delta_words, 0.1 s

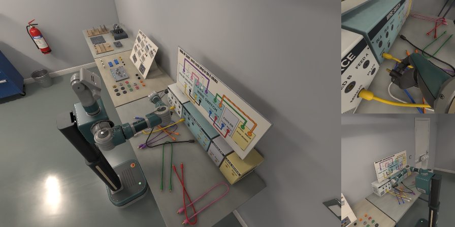R 0 1026 890, 33 88 35, 48 17 -86, 17, tips 19 29 124, 18 61 125, 5 59 124, -10 43 56, -22 42 50. Base. Camera 1979, 0 76 65, 100 -1 0

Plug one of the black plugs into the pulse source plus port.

R right 20 down 38 away 20 tipaway 0 close 15t505541480i502479491m500487494r500500500l501499501 B500500500
